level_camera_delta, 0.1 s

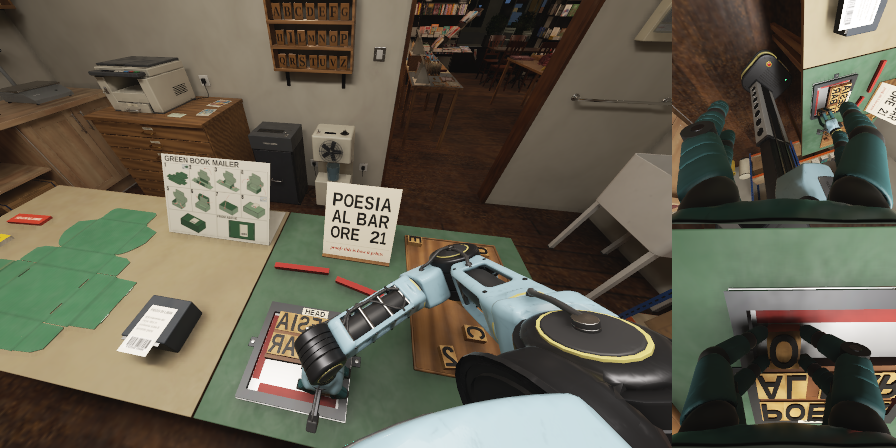R -25 623 114, 0 100 0, -99 0 17, 31, tips 18 -23 130, 19 23 131, -19 23 131, -19 -24 131. L -473 305 -88, 36 92 16, 28 -27 92, 112, tips 19 66 131, 19 -66 131, -19 -66 131, -19 66 131. Base. Camera 654, 0 70 72, 100 0 0

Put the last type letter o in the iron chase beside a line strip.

R500501501500500500485t500504499i500492498m500492498r500508498 L500500500 B500500500
